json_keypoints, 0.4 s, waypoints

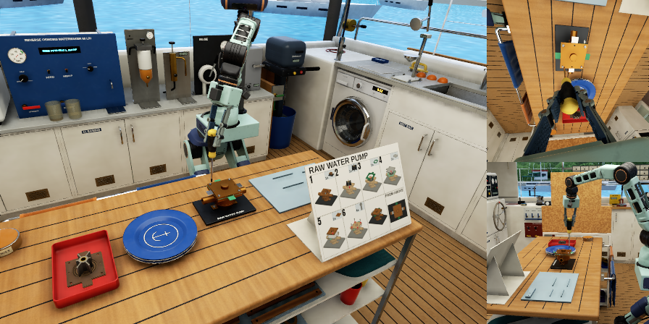R 507 -271 277, 12 -32 -94, 95 32 1, 32. Base. Camera 1389 -648 745, -75 43 -50, 47 88 5
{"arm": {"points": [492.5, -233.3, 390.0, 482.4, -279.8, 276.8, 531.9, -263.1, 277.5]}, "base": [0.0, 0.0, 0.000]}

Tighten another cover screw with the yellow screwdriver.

{"arm": {"points": [468.8, -252.3, 391.3, 499.8, -280.7, 278.4, 510.1, -263.2, 278.7]}, "base": [-0.1, 0.0, 0.000]}
